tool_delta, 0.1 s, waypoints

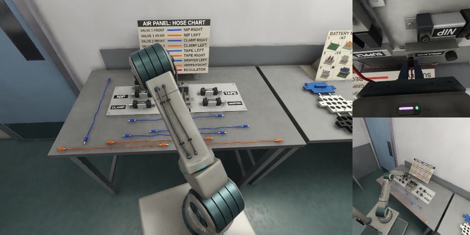R -135 583 790, -2 74 67, -100 1 -4, 13. Base. Camera 656, 0 77 64, 100 0 0

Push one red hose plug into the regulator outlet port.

R514501516500502500487 B499500500
